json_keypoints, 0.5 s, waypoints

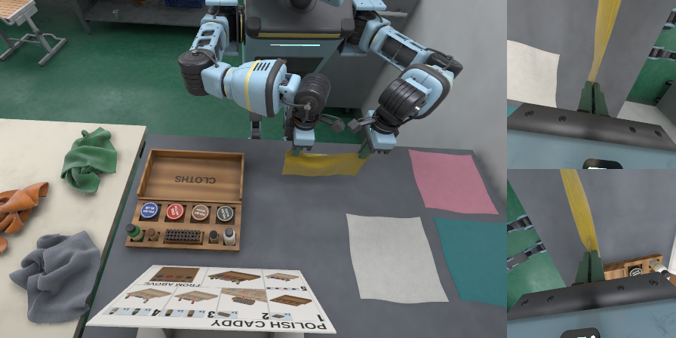R 552 -40 184, 1 0 -100, 100 -10 1, 2. L 567 160 184, 0 -1 -100, -100 9 0, 2. Base. Camera 990 -215 770, -54 7 -84, 6 100 4
{"right": {"points": [551.0, -39.5, 304.0, 540.5, -38.5, 183.9, 562.7, -40.7, 184.1]}, "left": {"points": [567.6, 161.0, 304.2, 555.9, 161.1, 184.3, 578.2, 159.1, 184.2]}, "base": [0.0, 0.0, 0.000]}

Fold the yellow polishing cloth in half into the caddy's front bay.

{"right": {"points": [551.0, -40.1, 303.9, 541.7, -39.3, 183.9, 561.6, -41.3, 184.0]}, "left": {"points": [567.6, 160.6, 304.3, 557.1, 160.8, 184.4, 577.1, 159.0, 184.3]}, "base": [8.8, -87.1, 0.000]}
